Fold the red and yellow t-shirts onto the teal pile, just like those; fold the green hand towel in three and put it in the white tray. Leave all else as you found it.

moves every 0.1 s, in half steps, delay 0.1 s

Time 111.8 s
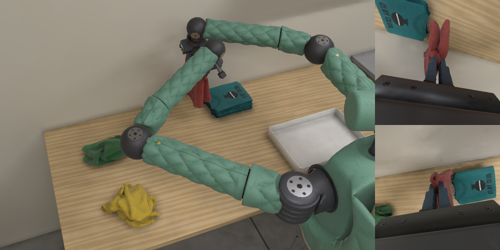C543 R503774653487592536592498540007e634729600 L518775621484589542408502460007e460749493

hold
hold
hold
hold
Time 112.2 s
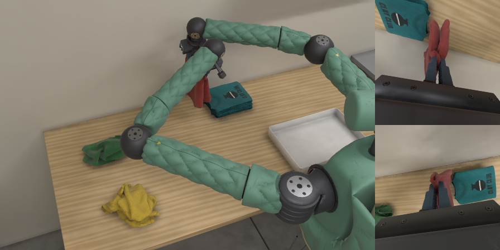C543 R503774653487592536592498540007e634729600 L517775621484589542408502460007e460749493

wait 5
R511498502 L512494499
R522498505498500500500 L523494503
R533498509 L534496507
R539498508 L539498508
R541500509500498502500 L541498509500498502500
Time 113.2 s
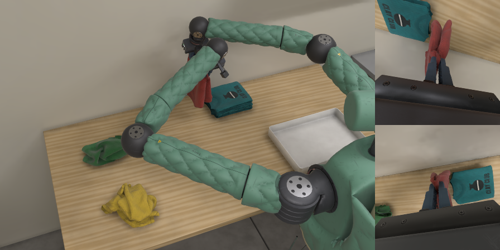C543 R507775655487593535592498540007e640729603 L522775622484589542408502460007e462749498

R543500509499498504500e526512517 L543498509498498502500
R543506511499498504500 L545506511499498504500e522498544
R544510513497498507500 L543512511497496505500e522500544
R539520512497496507500 L539516512497496507500e522502542
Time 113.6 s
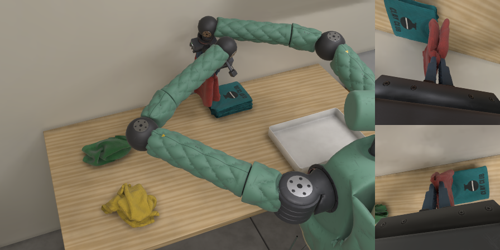C543 R516776657484593534591501541007e650729608 L531776624481589541409500459007e465748505

R538524514497496507500 L537520512497496507500
R534526513498496509500 L536524513497496507500
R534524515498496509500 L534526513498496509500
R532526514498496509500 L534526513500496508500
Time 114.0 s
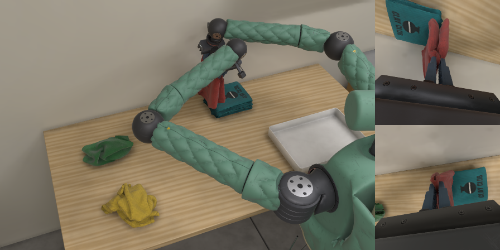C543 R523782660478592531590507543007e661734613 L538782628475589539410494456007e470748513

R531528512498496509500 L533526511499496506500
R532530514500496508500 L531528512499494506500
R532530514500496508500 L532528514500496508500
R532528514498496509500e521532512 L532530514500496508500
